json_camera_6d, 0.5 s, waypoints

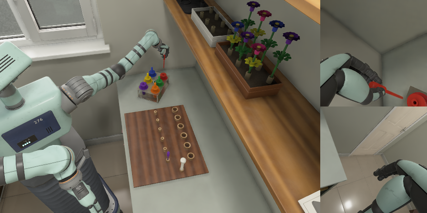R -215 315 703, -1 67 74, 66 56 -50, 81, tips 13 -10 103, 18 89 104, 3 90 105. L 28 -329 1451, 0 67 74, -75 49 -45, 6, tips 13 -30 104, 18 -48 105, 3 -50 105. Base. Camera 1096, 1 -67 -74
{"right": {"position": [-0.215, 0.315, 0.703], "rotation": [0.752, -0.483, 0.449, 0.660, 0.558, -0.503], "gripper": 0.081, "thumb": [0.013, -0.010, 0.103], "index": [0.018, 0.089, 0.104], "middle": [0.003, 0.090, 0.105]}, "left": {"position": [0.028, -0.329, 1.451], "rotation": [0.665, 0.555, -0.500, -0.747, 0.490, -0.449], "gripper": 0.006, "thumb": [0.013, -0.030, 0.104], "index": [0.018, -0.048, 0.105], "middle": [0.003, -0.050, 0.105]}, "base": [0.000, 0.000, 0.000]}

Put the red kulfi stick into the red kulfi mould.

{"right": {"position": [-0.215, 0.315, 0.703], "rotation": [0.752, -0.483, 0.450, 0.660, 0.558, -0.504], "gripper": 0.081, "thumb": [0.013, -0.010, 0.103], "index": [0.018, 0.089, 0.104], "middle": [0.003, 0.090, 0.105]}, "left": {"position": [0.023, -0.289, 1.472], "rotation": [0.665, 0.565, -0.489, -0.747, 0.512, -0.424], "gripper": 0.000, "thumb": [0.014, -0.040, 0.101], "index": [0.017, -0.042, 0.103], "middle": [0.004, -0.045, 0.104]}, "base": [0.000, 0.000, 0.000]}
